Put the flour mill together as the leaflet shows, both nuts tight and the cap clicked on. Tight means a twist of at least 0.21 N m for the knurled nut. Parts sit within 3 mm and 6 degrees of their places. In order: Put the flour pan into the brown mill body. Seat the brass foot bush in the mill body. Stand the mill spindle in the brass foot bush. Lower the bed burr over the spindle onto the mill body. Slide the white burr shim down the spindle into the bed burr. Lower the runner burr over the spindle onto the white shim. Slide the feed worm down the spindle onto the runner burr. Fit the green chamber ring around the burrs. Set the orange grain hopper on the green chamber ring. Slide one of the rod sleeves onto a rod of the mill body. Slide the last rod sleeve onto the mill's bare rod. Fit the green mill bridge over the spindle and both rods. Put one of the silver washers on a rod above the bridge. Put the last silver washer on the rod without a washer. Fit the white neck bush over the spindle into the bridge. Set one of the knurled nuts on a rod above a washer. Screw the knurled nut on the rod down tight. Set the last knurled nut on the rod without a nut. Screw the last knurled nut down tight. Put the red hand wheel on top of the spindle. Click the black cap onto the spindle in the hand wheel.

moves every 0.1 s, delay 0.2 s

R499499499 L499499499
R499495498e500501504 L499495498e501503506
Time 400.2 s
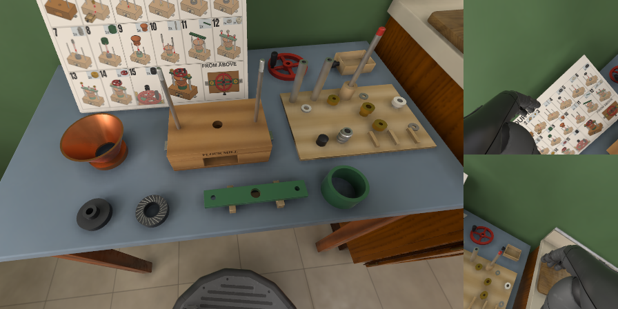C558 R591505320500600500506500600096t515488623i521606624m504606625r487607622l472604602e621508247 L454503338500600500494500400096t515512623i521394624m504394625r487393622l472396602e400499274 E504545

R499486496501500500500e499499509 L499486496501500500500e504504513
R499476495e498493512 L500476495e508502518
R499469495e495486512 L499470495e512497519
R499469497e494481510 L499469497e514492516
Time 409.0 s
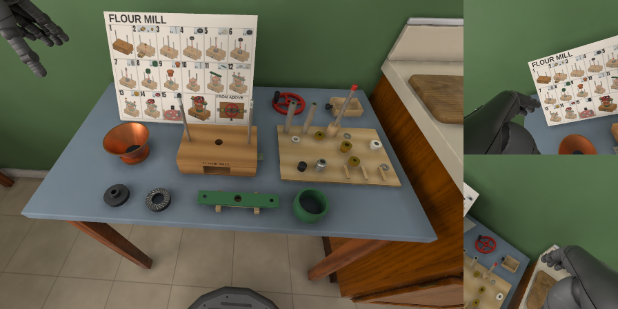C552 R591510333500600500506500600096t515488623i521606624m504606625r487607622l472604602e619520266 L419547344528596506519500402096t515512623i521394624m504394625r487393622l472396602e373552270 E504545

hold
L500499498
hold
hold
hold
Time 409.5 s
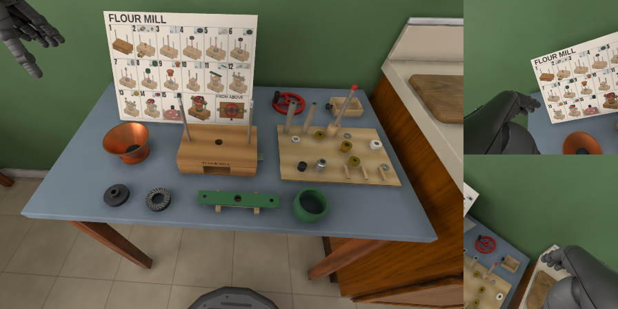C552 R591510333500600500506500600096t515488623i521606624m504606625r487607622l472604602e619520266 L417548344526597505520500402096t515512623i521394624m504394625r487393622l472396602e372552270 E504545

hold
L501498498
hold
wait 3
Rm500499500
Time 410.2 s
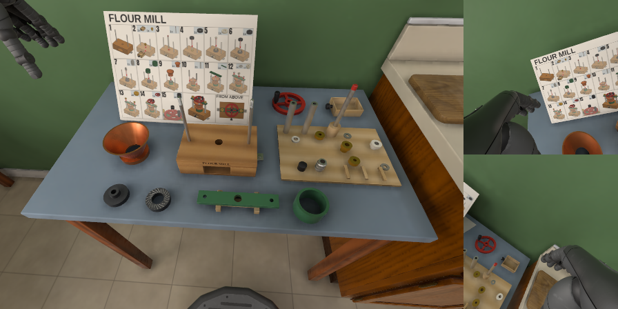C552 R591510333500600500506500600096t515488623i521606624m504606625r487607622l472604602e619520266 L418547343526596505520500402096t515512623i521394624m504394625r487393622l472396602e372552270 E504545

Ri498500500m500485500r500492501l500499501
Ri496500500m500453485r500462496l502480507
Ri495500500m501446465r502438471l505448498
Rm502460454r502448450l507438471
Ri498500500m502484466r503476452l505461452
Rl502488465
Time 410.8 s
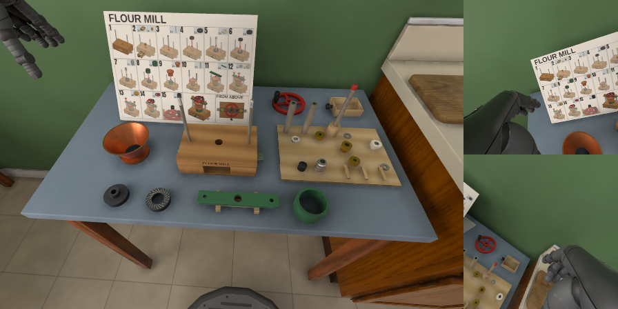C552 R591510333500600500506500600080t515488623i517606624m504560609r487564615l474578609e619520266 L418547343526596505520500402096t515512623i521394624m504394625r487393622l472396602e372552270 E504545

Rm501499495l500501484
Rr500500498
R498502498500501500500t500505501i500495501l500501497
R493507497500504500500t500511502i500489502e503499495
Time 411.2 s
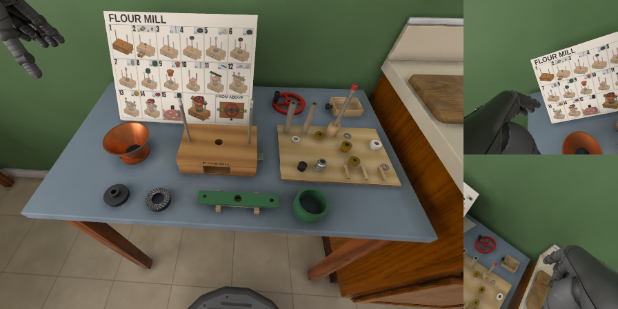C552 R591510333500600500506500600072t515488623i515605624m506544575r490540567l479539562e619520266 L418547343526596505520500402096t515512623i521394624m504394625r487393622l472396602e372552270 E504545

R484516496500508500500t500509501i500492501e505497490
R475525494500513500500t500505500i500494500e505497489
R467535492500517500500t500503500i500496500e503500495
R462540492500519500500i500499500e499497499
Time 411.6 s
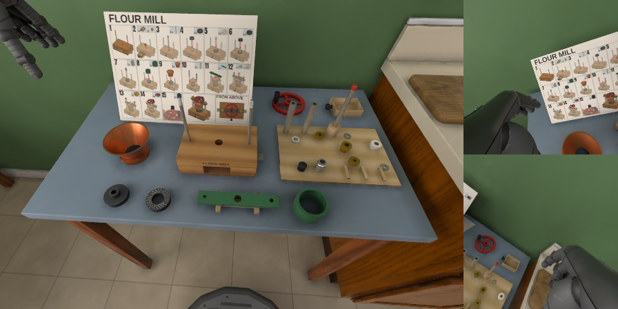C552 R588514332500600500513500599057t515498625i515595625m507544575r490540566l478539560e620520263 L418548344526596505520500402096t515512623i521394624m504394625r487393622l472396602e372552270 E504545

R460543492500521500500t500508501i500492501m500500498r500500499l501500499e495494504
R459543491500521501500t500501500i500499500m500500499e490487505
R458543491500521501500t500504500i500495500e484481508
R459543491500521501500t500511500i500489500m500500498r500500498l500500498e479477510
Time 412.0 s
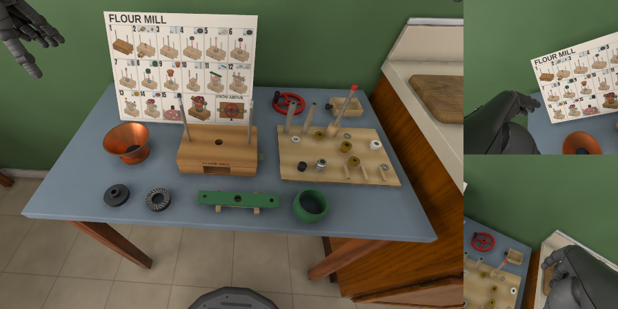C552 R574530330500600500537500593049t515503625i515589626m507544574r490540566l479539560e619518264 L418548344526596505520500402096t515512623i521394624m504394625r487393622l472396602e372552270 E504545

R459543491500521500500t499500500i499500500m500500501r500500501l500499500e472472513
R460543491500521500500t500496499i500506499r500500501l500500501e466473518
R460543491500521500500e462484528
R460543491500522501500
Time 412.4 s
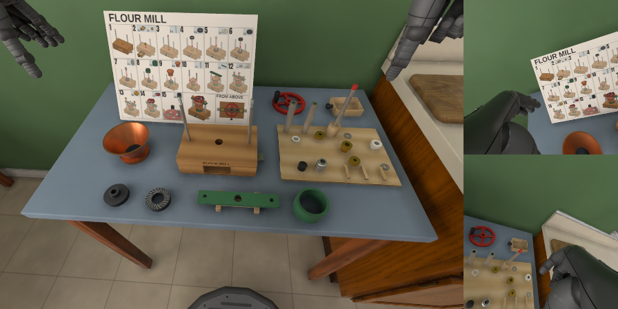C552 R558546327500600500561500580043t515507625i515585626m507544574r490540565l479539559e609508269 L418547343526596505520500402096t515512623i521394624m504394625r487393622l472396602e373552270 E504545

R460544491500521501500t500499500
R460543492500521501500
R460544491500521500500
R459543491500522500500
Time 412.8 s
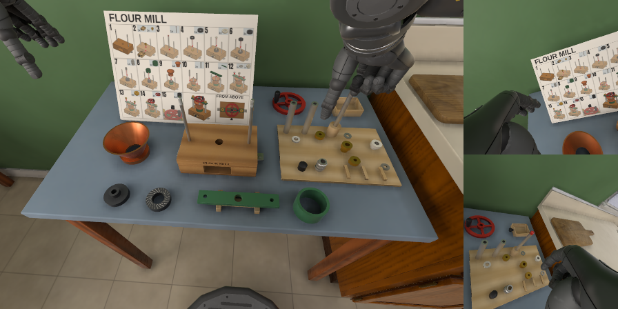C552 R543563323500600500580500560050t515502624i515591625m507544575r490540566l479539560e594507282 L418547343526596505520500402096t515512623i521394624m504394625r487393622l472396602e373552270 E504545

R460543491500522500500
R460543491500521501500
R460544491500521501500
R460544491500521501500e449525520
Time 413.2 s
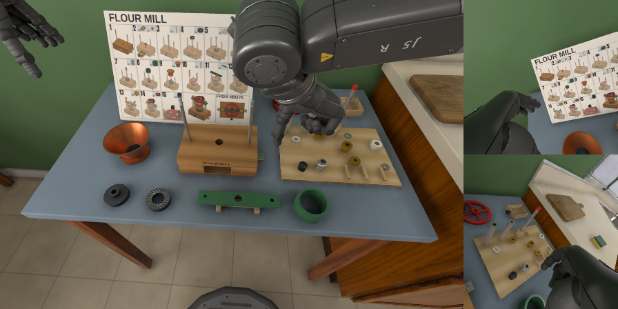C552 R529577321501600500592499539050t515502624i515591625m507544575r490540566l479539560e579511292 L418547343526596505520500402096t515512623i521394624m504394625r487393622l472396602e373552270 E504545

R460543491500521501500
R461542492500520500500e454538515
R467538493500517500500e466548515
R477535495500512501500e480553513
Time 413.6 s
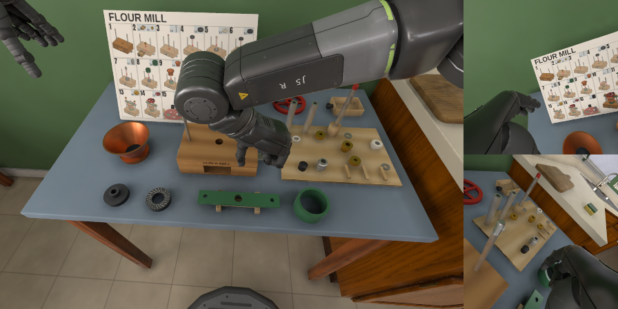C552 R514594318500600500599500512050t515502624i515591625m507544575r490540566l479539560e560520299 L418547343526597505520500402096t515512623i521394624m504394625r487393622l472396602e373552270 E504545

R488529496500507501500e492546509
R496522498e498534505
R500514498e499519502
R501505499e500509501
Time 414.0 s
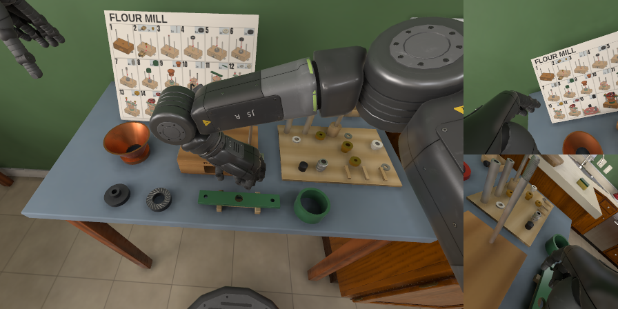C552 R504608316500600499600500495050t515502624i515591625m507544575r490540566l479539560e551538304 L418548343526596505520500402096t515512623i521394624m504394625r487393622l472396602e373552270 E504545

hold
hold
hold
hold
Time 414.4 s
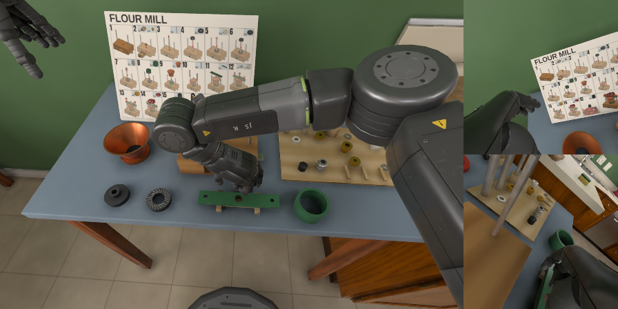C552 R504612316500600500600500494050t515502624i515591625m507544575r490540566l479539560e551543305 L418548343526596505520500402096t515512623i521394624m504394625r487393622l472396602e373552270 E504545

hold
hold
R502498498
hold
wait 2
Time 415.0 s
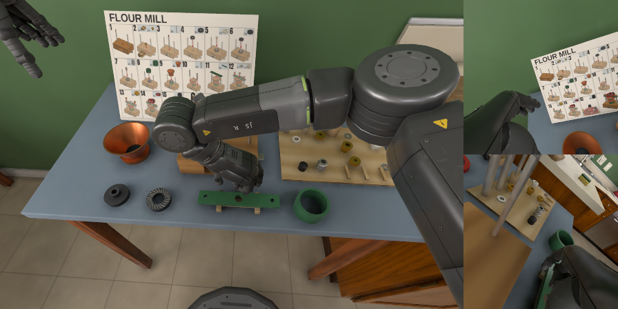C552 R504611316500600500600500494050t515502624i515591625m507544575r490540566l479539560e551543305 L418547343526596505520500402096t515512623i521394624m504394625r487393622l472396602e373552270 E504545

hold
R501501500
R501504500e500510501
R501505500e500514501
R501506500e501515501
R501505501e499510500
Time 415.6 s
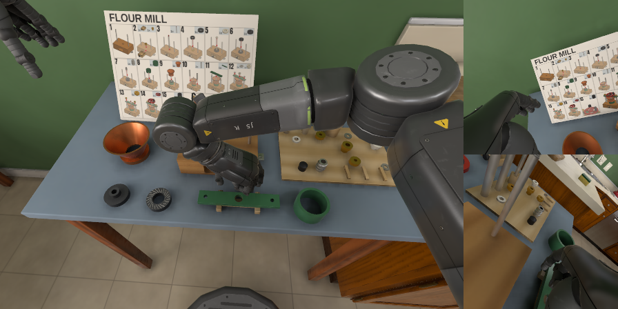C552 R504612316500600500600500494050t515502624i515591625m507544575r490540566l479539560e551544305 L418547343526596505520500402096t515512623i521394624m504394625r487393622l472396602e373552270 E504545

R501506500
R500505500
R500506499e499511500
R501506499e501513500
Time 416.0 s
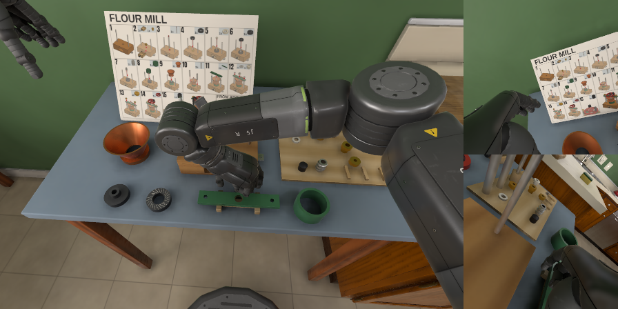C552 R504615316500600500600500494050t515502624i515591625m507544575r490540566l479539560e552549306 L418548343526596505520500402096t515512623i521394624m504394625r487393622l472396602e373552270 E504545

R501505499e501513500
R501505498
R501504498
R501503497
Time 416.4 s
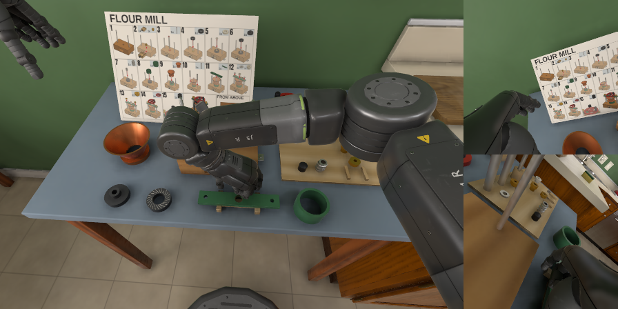C552 R504617316500600499600500494050t515502624i515591625m507544575r490540566l479539560e552553306 L418548343526596505520500402096t515512623i521394624m504394625r487393622l472396602e373552270 E504545

R501502496
R500501494
R500500493
R500499492
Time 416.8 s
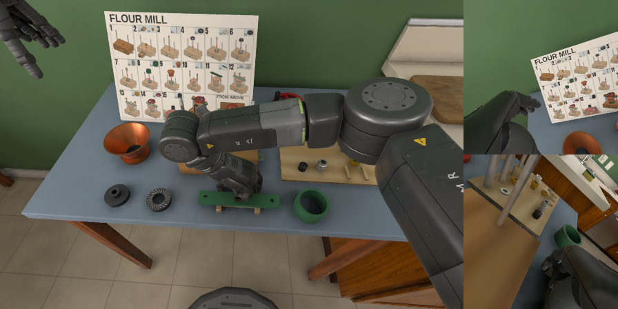C552 R504619316500600500600500494050t515502624i515591625m507544575r490540566l479539560e552554306 L418548343526596505520500402096t515512623i521394624m504394625r487393622l472396602e373552270 E504545

R500499492
R501499492t499500500i499500501
R501499492
R501499492
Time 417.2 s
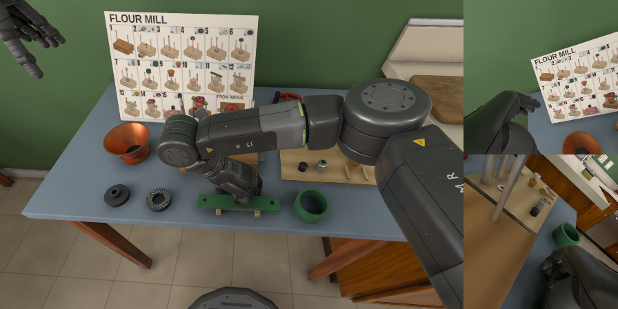C552 R504619313500600500600500494050t515502624i516591625m507544575r490540566l479539560e552554306 L418548343526596505520500402096t515512623i521394624m504394625r487393622l472396602e373552270 E504545

R500499493
R500499493
R500499493t500504500i500499500m500500499
R500499492t500508500i500494500m500500497r500500498l500500498
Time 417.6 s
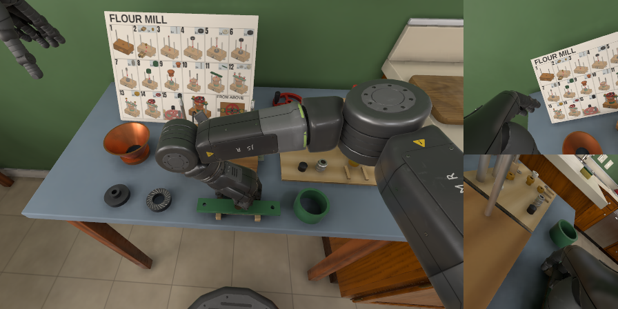C552 R504619311500600500600500494050t515502624i515591626m507544575r490540566l479539560e552555306 L418548343526596505520500402096t515512623i521394624m504394625r487393622l472396602e373552270 E504545

R501499492t500510500i500491500r500500497
R501499492t500505500i500494500m500500497r500500497l501500497
R501499493t499499500i500499500m500500497r500500497
Rt499496500i500503500m500500497r500500497l500500498
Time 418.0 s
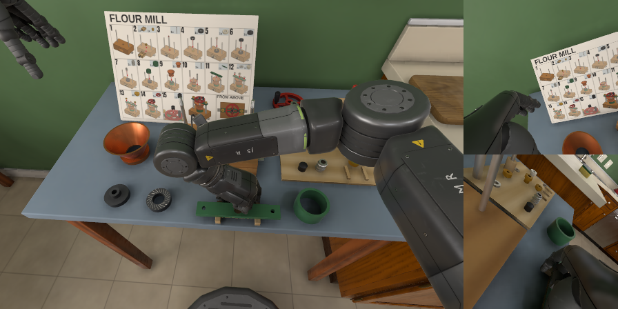C552 R504619308500600500600500494039t516510624i515584626m507544572r490540564l479539558e552555306 L418548343526596505520500402096t515512623i521394624m504394625r487393622l472396602e373552270 E504545

Rt499495500i500504500m500500497r500501498l500501498
Rt500496500i500504500m500500499
Rt500497500i500503500m500500501r500501501l500500501
Rt500498500i500502500m500500502
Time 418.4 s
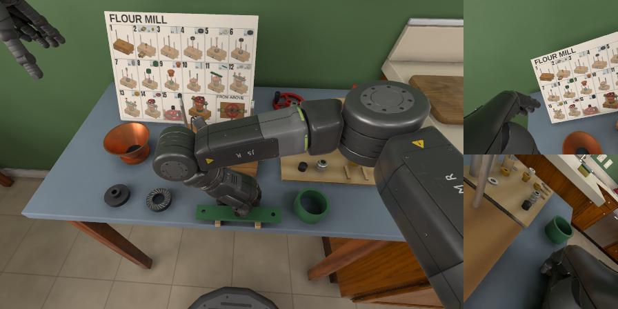C552 R504619307500600500600500494044t515506624i515587626m507544568r490541561l479540555e552555306 L418548343526596505520500402096t515512623i521394624m504394625r487393622l472396602e373552270 E504545

R501496501t500498500i500502500m500500503r500500502l500499502
R501492506r500500502
R501482508m500500502l500500501e499483501
R501470506t500498500i500502499m500500503r500500502l500500502e499470500
R503461504e500462499
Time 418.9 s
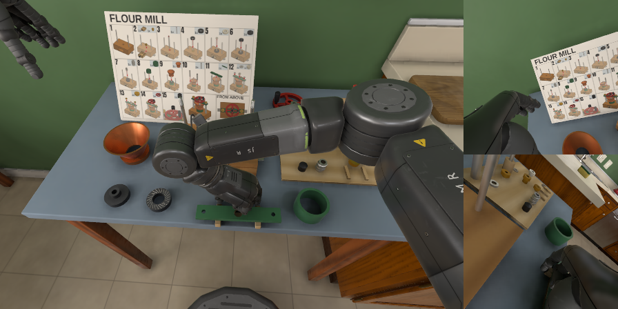C552 R504616309500600499600500494048t515504625i515590626m507544571r490541563l478539557e552553306 L418548343526596505520500402096t515512623i521394624m504394625r487393622l472396602e373552270 E504545

R505459506500498500500r500500502e503462497
R514465514500494500500t500494500i500506500l501500501e509459495
R525472526499488499500t500494500r500499501e517452491
R535478536499483499500e520449488
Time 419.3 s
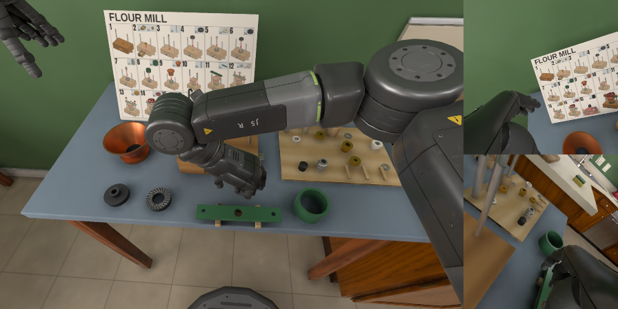C552 R505604311500600500600500496051t515502625i515592625m507544574r490541565l478539559e553542305 L418547343526596505520500402096t515512623i521394624m504394625r487393622l472396602e373552270 E504545

R539481541498481499500e523458487
R540482543498480499500e527472489
R540482543498480499500
R540481543499480499500
